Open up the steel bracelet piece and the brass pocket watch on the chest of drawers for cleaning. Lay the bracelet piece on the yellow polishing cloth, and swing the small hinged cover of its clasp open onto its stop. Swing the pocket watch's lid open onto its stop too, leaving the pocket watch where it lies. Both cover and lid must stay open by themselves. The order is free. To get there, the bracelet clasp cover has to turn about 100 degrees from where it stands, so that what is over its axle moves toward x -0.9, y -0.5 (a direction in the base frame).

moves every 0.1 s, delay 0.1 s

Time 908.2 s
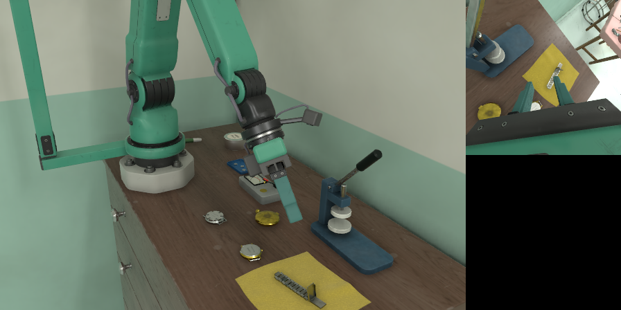C524 R525594401535585460497458409041

R492501540495464518500
R493503539497464519500
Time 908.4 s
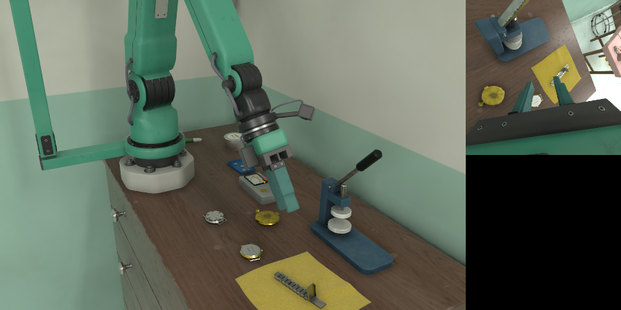C524 R524594408534587464521455413041

R494506538500464519500
R494508537502465520500
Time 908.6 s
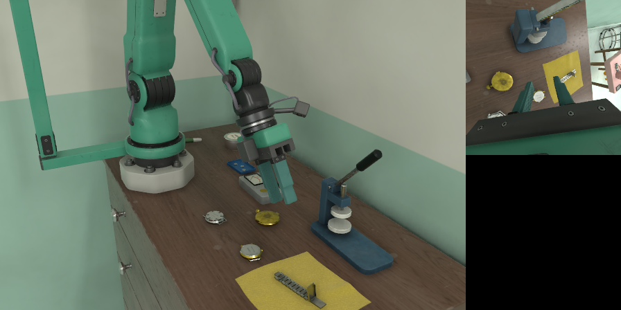C524 R522595415531590469545458421041

R496510537505466520500
R497512536507466520500
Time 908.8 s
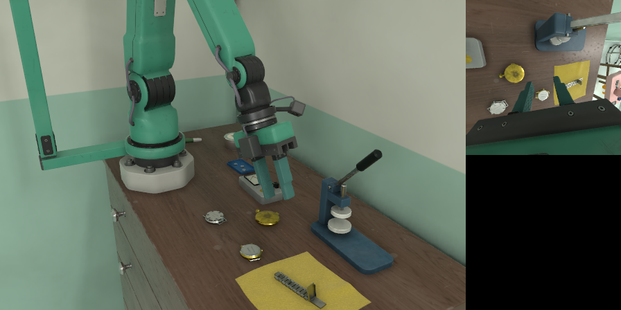C524 R521596421525594476565465432041

R497515535510467521500
R498517534512468521500
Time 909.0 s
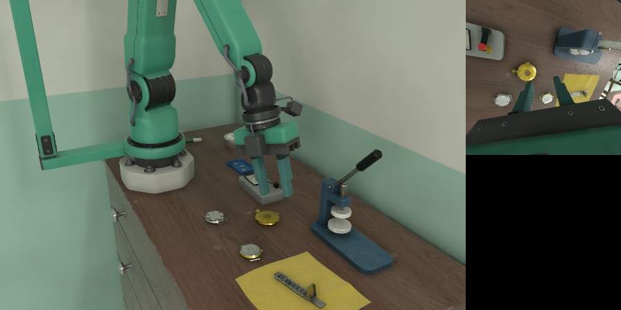C524 R521598428518597485581477446041

R499519531514472521500
R500519526514477520500
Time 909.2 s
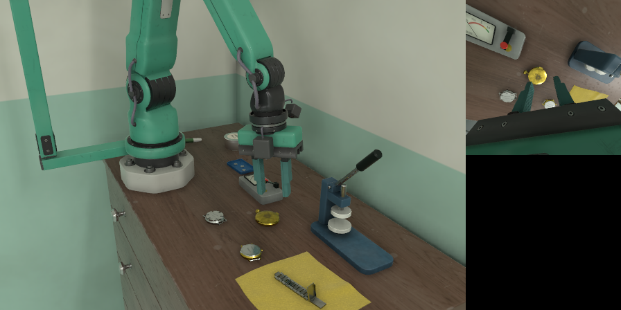C524 R520601433506600495592492462041

R500515517510485514500
R500509508
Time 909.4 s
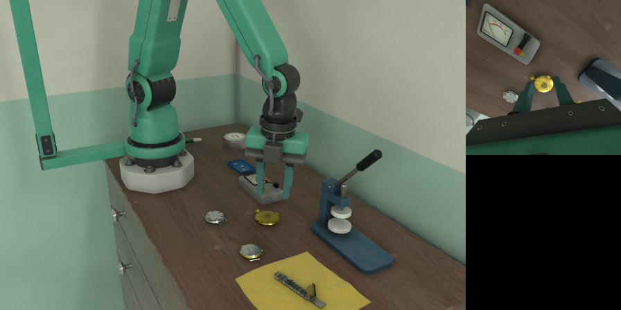C524 R520605438495600504597506475041

hold
R499502499
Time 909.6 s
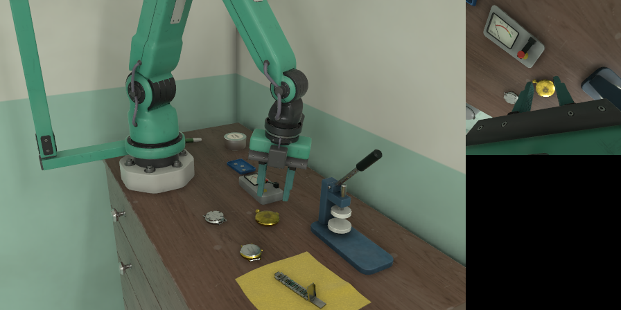C524 R520606439491599506597510479041

hold
hold
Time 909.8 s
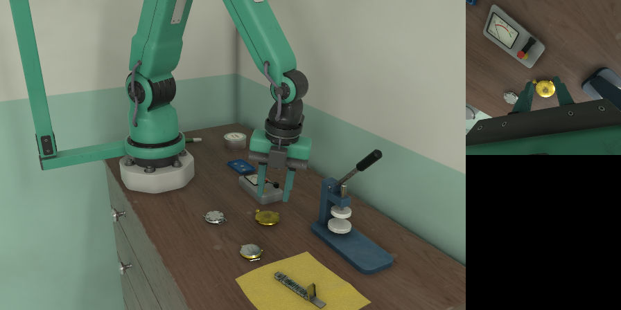C524 R520606439491599506597510479041

R500500500
R500501500500500501500
R499507498501501502500
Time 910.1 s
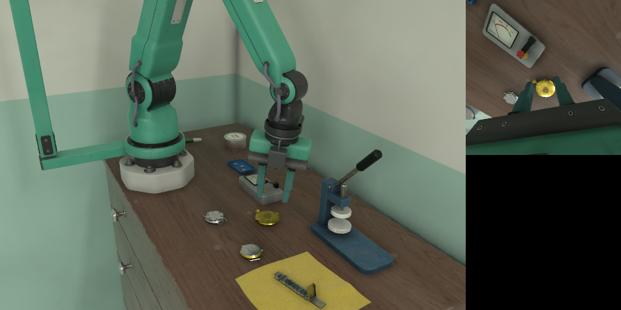C524 R520606439491599506597510478041

R498513496502502503500
R498517496
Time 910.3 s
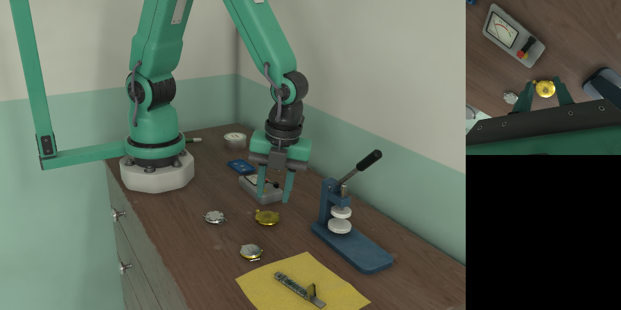C524 R520607439490599507597511478041

R498516497501502502500
R497512500
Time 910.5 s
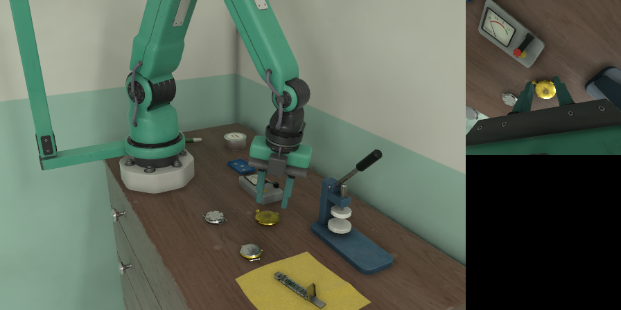C524 R520610438488599508596513477041

R496509501
R497509501
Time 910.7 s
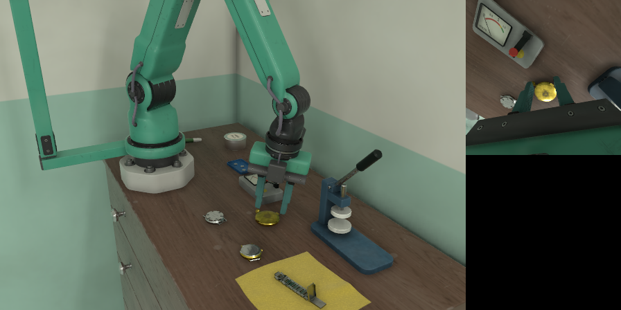C524 R519612438488599509596514476041

R498510500
R499508500
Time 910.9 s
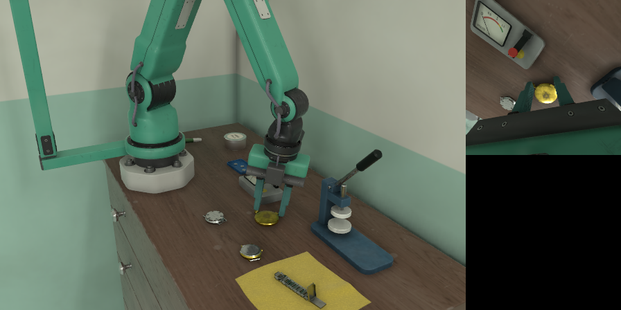C524 R519614438488599509596514476041

hold
hold
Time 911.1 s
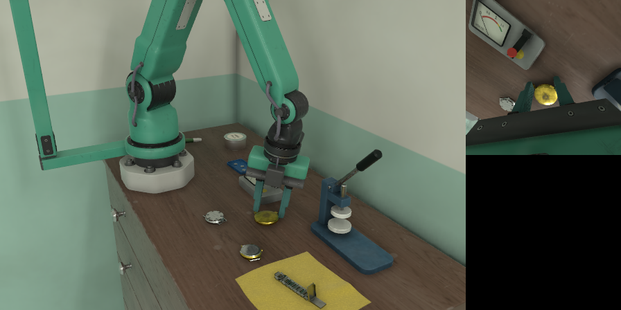C524 R519614438487599509596515476041

hold
hold
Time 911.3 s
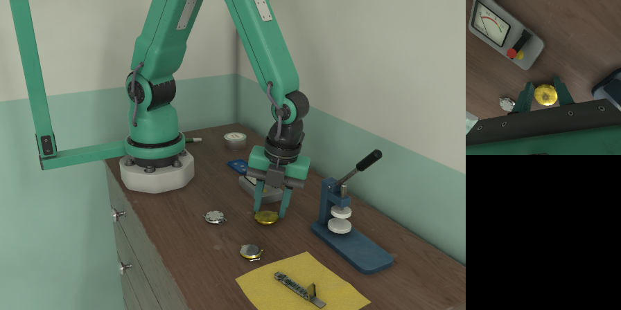C524 R519614438487599509596515476041

hold
hold
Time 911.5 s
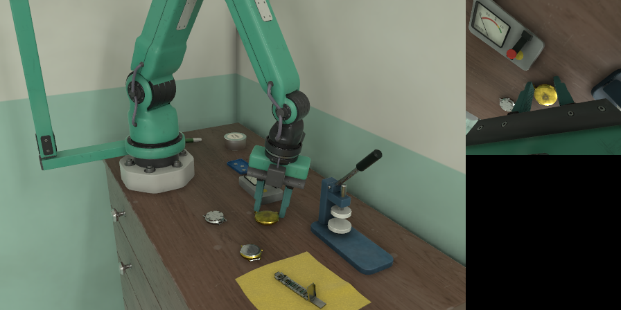C524 R519614438487599509596515476041

R497507499499501499497
R497507498499501498496
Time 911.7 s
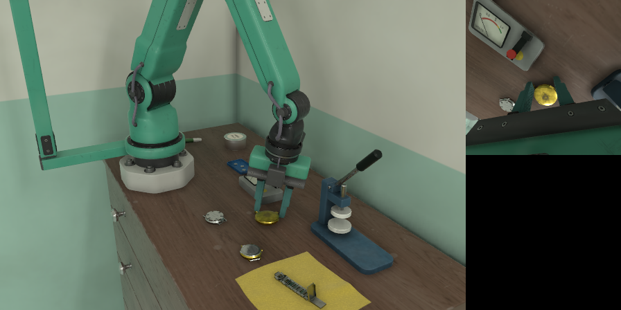C524 R519614438487599509596515476041

R497506498495500493500
R498505498491500487500
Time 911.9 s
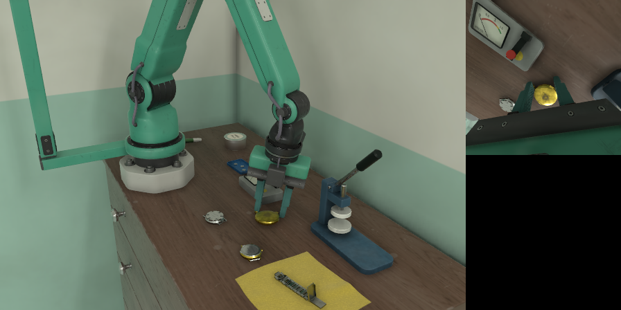C524 R519614439487599509596515475039

R498504498488500483500
R498504498488500483500
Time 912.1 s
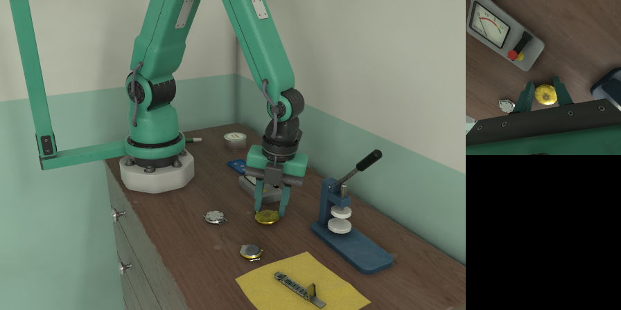C524 R519614439493600505596508475039

R498501499493500490500
R497497499498500497500
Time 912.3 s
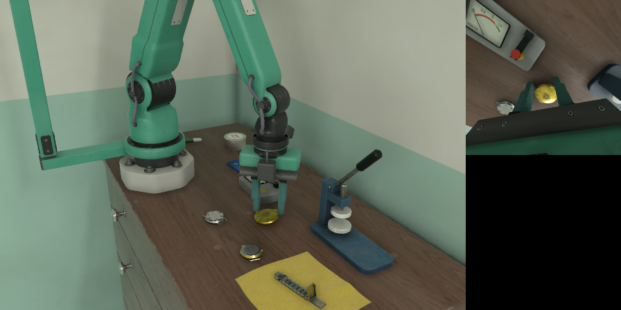C524 R518613438503600498597497475039

R497494499502500503500
R496492499504500506500
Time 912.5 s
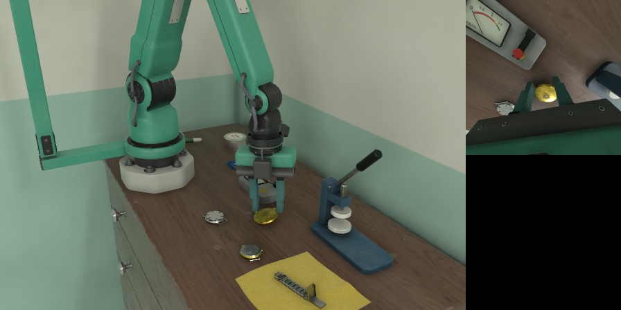C524 R518613438506600496596493475037

R496489498505500507500
R496487497505500507500
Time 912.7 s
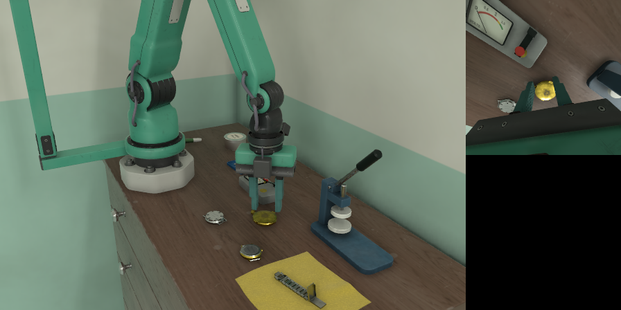C524 R517612438502600498597497474037

R494485496
R492483495
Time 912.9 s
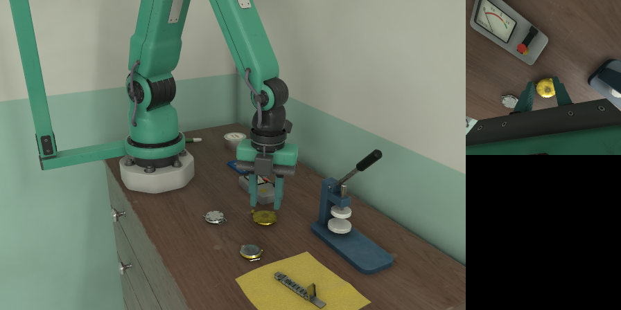C524 R516610437498600501597502474037

R488483493
R485484491500500499500
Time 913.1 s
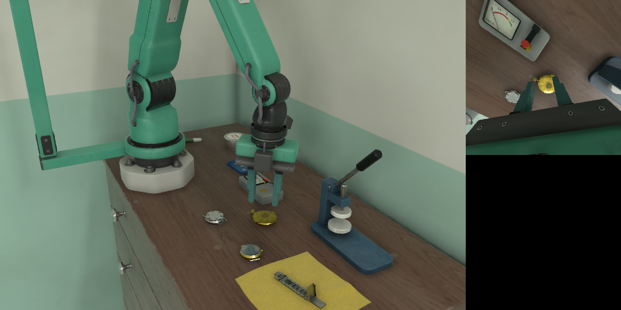C524 R515607437496600503597504475037

R481487490499500498500
R479491489
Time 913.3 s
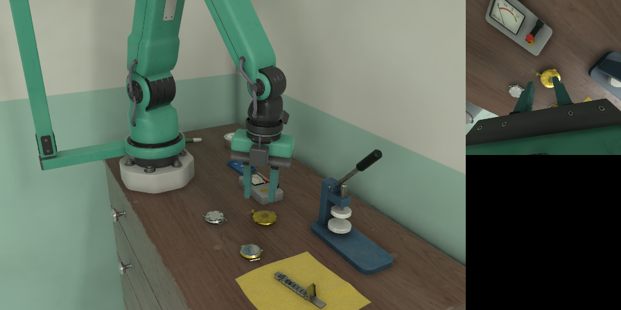C524 R513604435497600503597504474037

R480497489498501498500
R484501490498501498500
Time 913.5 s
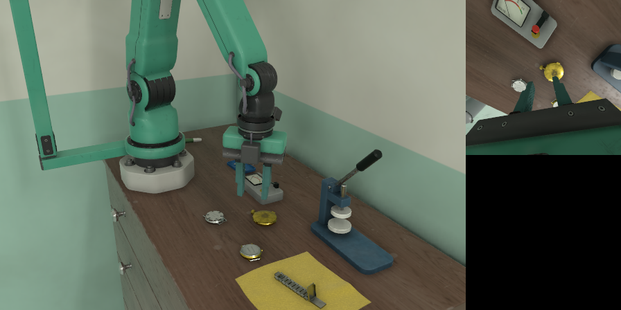C524 R509602433498600502597502474037

R488503493
R492503495
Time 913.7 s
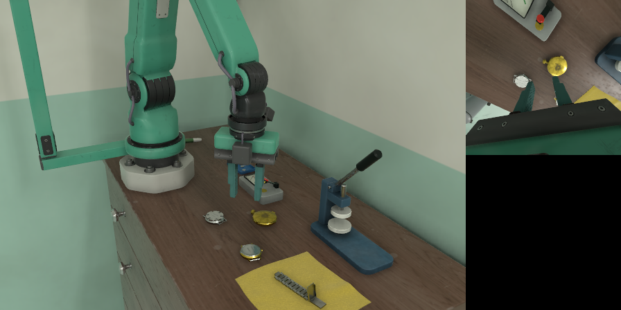C524 R506602431499600501596501474037

hold
R500502500
